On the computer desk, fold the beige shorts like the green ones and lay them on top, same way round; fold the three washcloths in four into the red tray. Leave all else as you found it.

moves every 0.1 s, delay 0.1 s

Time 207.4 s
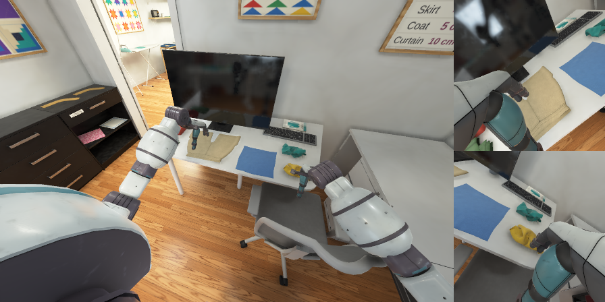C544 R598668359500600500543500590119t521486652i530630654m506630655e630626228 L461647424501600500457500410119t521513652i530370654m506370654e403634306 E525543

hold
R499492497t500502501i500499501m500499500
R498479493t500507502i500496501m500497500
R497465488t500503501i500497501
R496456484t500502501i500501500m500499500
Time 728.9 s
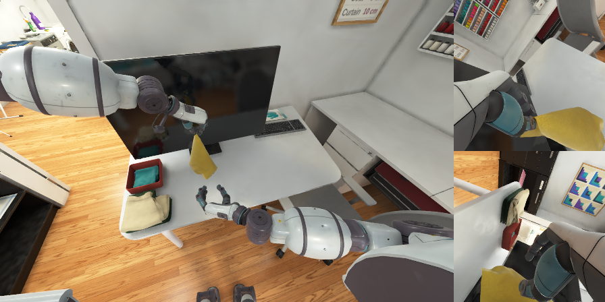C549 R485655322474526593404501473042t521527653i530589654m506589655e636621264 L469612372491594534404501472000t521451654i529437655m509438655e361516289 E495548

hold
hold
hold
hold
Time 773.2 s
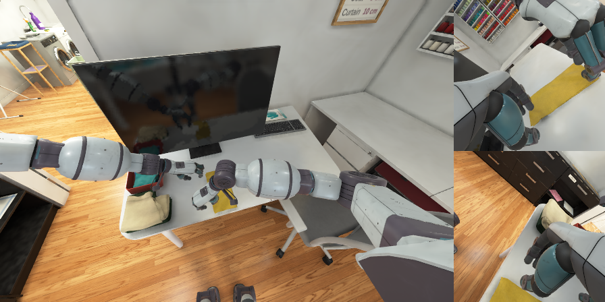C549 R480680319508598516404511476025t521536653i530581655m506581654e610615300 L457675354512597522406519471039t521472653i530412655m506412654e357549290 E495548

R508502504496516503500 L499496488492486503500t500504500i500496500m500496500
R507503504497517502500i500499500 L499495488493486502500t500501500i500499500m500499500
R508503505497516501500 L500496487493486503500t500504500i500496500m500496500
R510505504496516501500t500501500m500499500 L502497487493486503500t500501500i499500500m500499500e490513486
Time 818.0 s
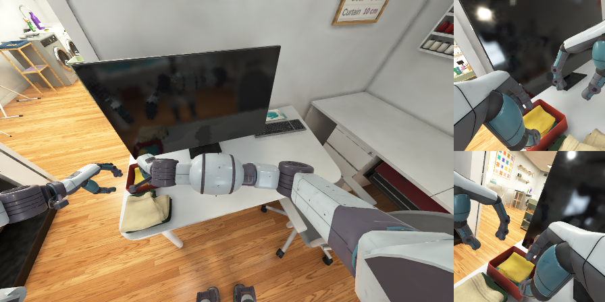C549 R413646334463592509447471580043t521526654i530590655m505590654e564619315 L379646325528592527495530405045t521475653i530409655m506409655e331542193 E495548

R523488472501499500500t500496500i500504500m500503500 L505488468501500500500t500504500i500496500m500496500
R524490472501500499500t500499500i500501500m500501500 L505489467t500501500i500499500m500499500
R524489472501500499500t500496500i500504500m500504500 L505489466501501500500t500504500i500496500m500496500
R524489472501500500500t500499500i500501500m500501500e518502494 L505490466t500501500i500499500m500499500
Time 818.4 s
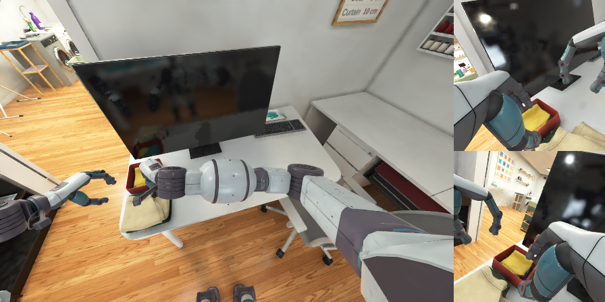C549 R422641325462592510447470579049t521524654i530593655m506593654e570621313 L380642314528592529495531405051t521478653i530406655m506406655e333540182 E495548

R525490471501500500500t500496500i500503500m500504500e519502494 L505490466501500500500t500504500i500496500m500496500
R526492471501500500500t500499500i500501500m500501500e519503493 L505491465501500500500t500501500i500499500m500499500
R526493471t500496500i500503500m500504500e518504491 L505492465501500500500t500504500i500496500m500496500
R527493471501500500500t500499500i500501500m500501500e519504491 L505493465t500501500i500499500m500499500
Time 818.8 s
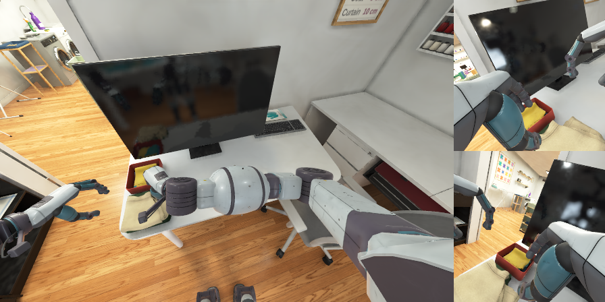C549 R433637312462592512447468578054t521521654i530596655m506596654e580623309 L383637298527591531495533406057t521480653i530403655m506403655e341536162 E495548

R527493471t500496500i500504500m500503500 L505494465501500500500t500504500i500496500m500496500
R527496471501500499500t501499500i500501500m500501500 L505496464t500501500i500499500m500499500
R526496472t501495500i500504500m500504500 L505496466501501500500t500504500i500496500m500496500
R525497474501500500500t500499500i500501500m500501500e518503489 L504497468t500501500i500499500m500499500
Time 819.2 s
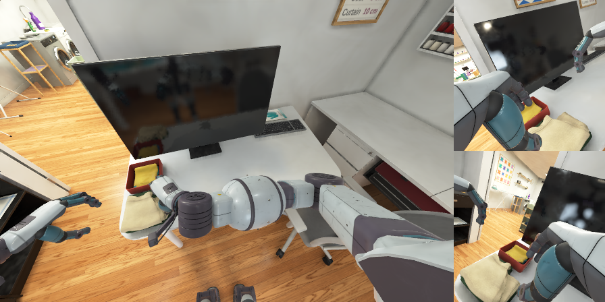C549 R444634300462591513447466578060t521518654i530598655m506598654e588625304 L385635284527591532495534406063t521483653i530400655m506400655e350534146 E495548

R521499479t500496500i500504500m500503500 L503499474501500500500t500505500i500496500m500496500
R516500485t500494500i500506500m500506500 L502500480t500507500i500494500m500494500
R508500491t500490500i500509500m500509500 L502500489t501509500i500491500m500491500
Rt500491500i500508500m500508500
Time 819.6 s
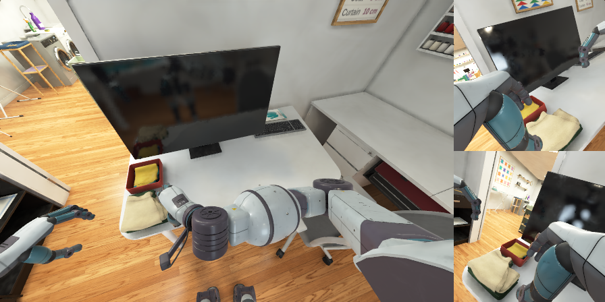C549 R452633292461591514447465578070t521513654i530604655m506603655e593626301 L386634274526590533495536407074t521489653i530395655m506395655e356533137 E495548

Rm500505500
L499501501t500502500
hold
hold
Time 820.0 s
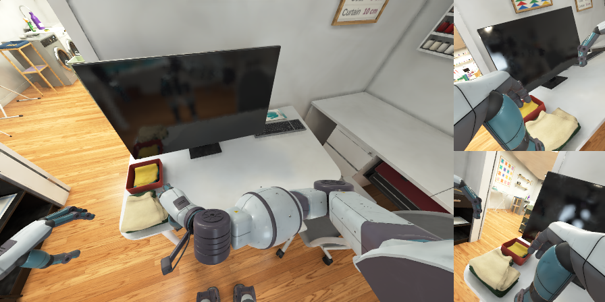C549 R453633291461591514447466578084t521506654i530610655m506610654e593626300 L386634273527591533495535407084t522494653i530390655m506390655e357533137 E495548

R501500500 L500499500
R501499501 L500498500
hold
hold
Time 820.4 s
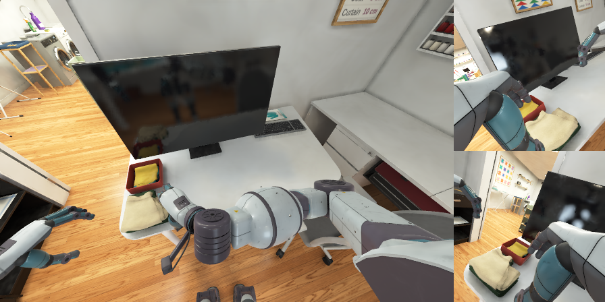C549 R453633292461591514447466578084t521506654i530610655m506610654e593626301 L386634273527591533495535407084t521495653i530390655m506390655e356532137 E495548

hold
hold
hold
hold
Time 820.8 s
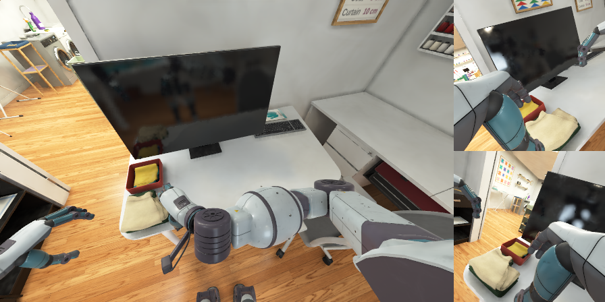C549 R453633292462591514447466578084t521506654i530610655m506610654e593626301 L386634273527591533495535407084t521495653i530390655m506390655e356532137 E495548

hold
hold
hold
hold
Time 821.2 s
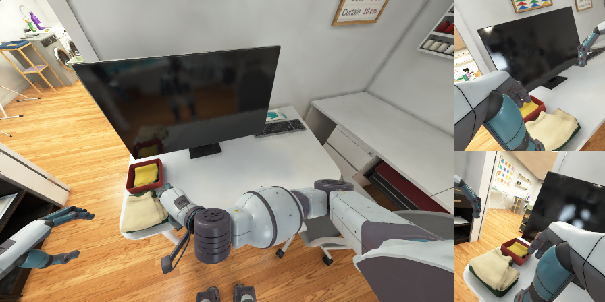C549 R453633292462591514447466578084t521506654i530610655m506610654e593626301 L386634273527591533495535407084t521495653i530390655m506390655e356533137 E495548

done
